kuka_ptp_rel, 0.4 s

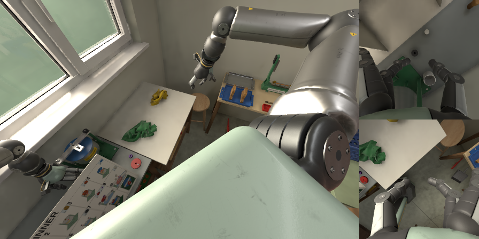R joints 127 73 -123 116 -76 0 -138, 500 -404 392, 25 -1 -97, -1 -100 0, 37, tips 0 -28 145, 23 102 129, 0 26 146, -23 102 129. L joints 83 45 -121 73 -69 12 21, 474 409 131, -28 2 -96, 12 99 -1, 39, tips 0 30 145, 23 -101 131, 0 -27 147, -23 -101 131. Torso joints 845. Base. Camera 115 -38 838, 46 -30 -84, -54 -84 0

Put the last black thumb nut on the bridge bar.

L: PTP_REL {A1 -8.89, A2 -7.45, A3 -0.63, A4 -11.44, A5 5.54, A6 0.92, A7 -2.84}
L: GRIP(39.9)
L: SET_index({index_x 0.0, index_y -0.9, index_z -1.0})
L: SET_ring({ring_x 0.0, ring_y -0.9, ring_z -0.9})
